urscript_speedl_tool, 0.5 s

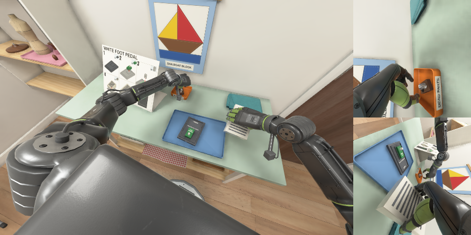R 301 467 312, 28 81 52, -89 1 46, 96, tips 14 -10 123, 21 102 125, 4 99 126, -13 99 123, -27 92 108. L 35 523 632, -20 81 56, -94 1 -35, 22, tips 15 -21 124, 15 -73 125, 6 -43 74, -10 -40 66, -21 -39 60. Base. Head 28 54. Camera 590, 0 81 58, 100 0 0

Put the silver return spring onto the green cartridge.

speedl(in_tool([0.000, 0.000, 0.000, 0.00, 0.00, 0.00]), a=5) # right
rq_move(41) # right
set_thumb([0.000, 0.000, 0.000]) # right
set_index([0.000, 0.000, 0.000]) # right
set_middle([0.000, 0.000, 0.000]) # right
set_ring([0.000, 0.000, 0.000]) # right
set_little([0.000, 0.000, 0.000]) # right
speedl(in_tool([0.024, 0.001, 0.030, 0.00, -0.02, 0.02]), a=5) # left
rq_move(199) # left
set_thumb([0.000, 0.000, 0.000]) # left
set_index([0.000, 0.000, 0.000]) # left
set_middle([0.000, 0.000, 0.000]) # left
set_ring([0.000, 0.000, 0.000]) # left
set_little([0.000, 0.000, 0.000]) # left
set_base([0.000, 0.000, 0.000])
set_head([0.00, 0.00])
